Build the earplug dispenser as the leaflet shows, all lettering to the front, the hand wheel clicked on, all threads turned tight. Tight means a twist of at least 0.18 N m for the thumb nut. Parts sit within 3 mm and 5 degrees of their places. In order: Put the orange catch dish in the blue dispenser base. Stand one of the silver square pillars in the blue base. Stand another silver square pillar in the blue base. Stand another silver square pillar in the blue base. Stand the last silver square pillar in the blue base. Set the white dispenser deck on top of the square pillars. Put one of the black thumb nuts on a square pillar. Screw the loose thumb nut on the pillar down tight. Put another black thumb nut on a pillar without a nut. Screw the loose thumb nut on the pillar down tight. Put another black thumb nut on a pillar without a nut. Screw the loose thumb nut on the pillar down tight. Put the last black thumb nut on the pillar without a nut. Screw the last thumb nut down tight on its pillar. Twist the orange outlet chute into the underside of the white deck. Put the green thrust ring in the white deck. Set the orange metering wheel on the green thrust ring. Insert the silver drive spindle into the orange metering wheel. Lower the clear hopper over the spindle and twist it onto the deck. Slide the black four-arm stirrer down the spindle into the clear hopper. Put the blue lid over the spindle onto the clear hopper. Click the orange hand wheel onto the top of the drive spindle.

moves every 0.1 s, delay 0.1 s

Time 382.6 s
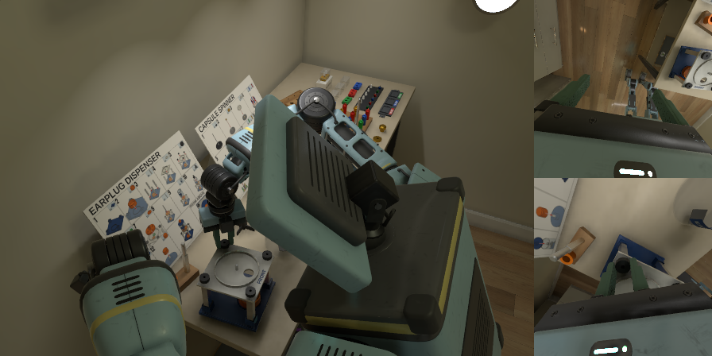C538 R472725459500600500594500534025e532647503 L451675356500600500542500591110e488618288

R501500500500512500500
R501500500500512500500
R501500501500512500500
R501500501500512499500e499496497
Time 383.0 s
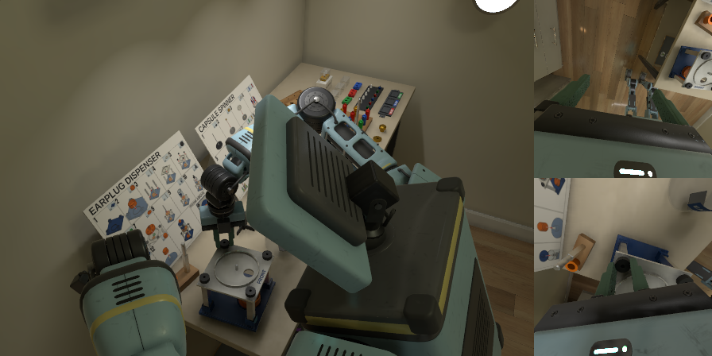C538 R472725459500600500599500517025e532646502 L451675356500600500542500591110e488618288

R501500501500511499500
R501500501500511500500
R501500500500511500500
R501500500500511500500
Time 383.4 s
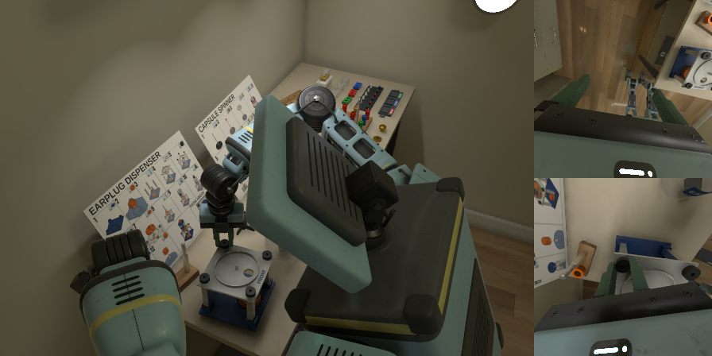C538 R472725459500600500600500502024e532645502 L451675356500600500542500591110e488618288

R501500500500507499500
hold
hold
R501500501500501500514
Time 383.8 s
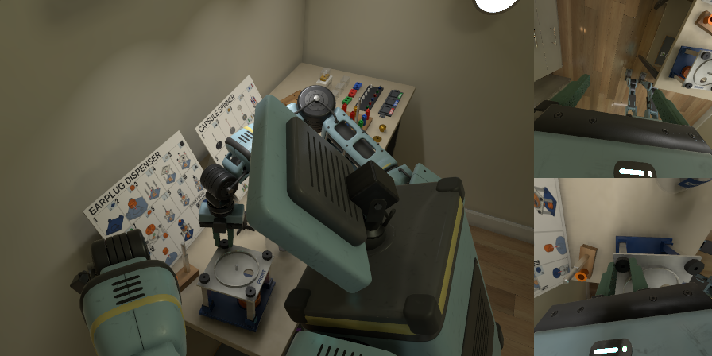C538 R472725459500600500600500495024e531645501 L451675356500600500542500591110e488618288

hold
hold
hold
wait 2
R501488500
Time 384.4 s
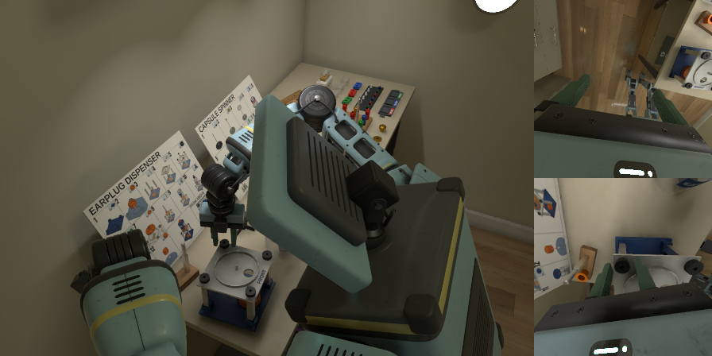C538 R473725459500600500600500494038e532645502 L451675356500600500542500591110e488618288

R498478499500499500509
R482479494500498500500
R465487489501497499512
R454495485501496499500
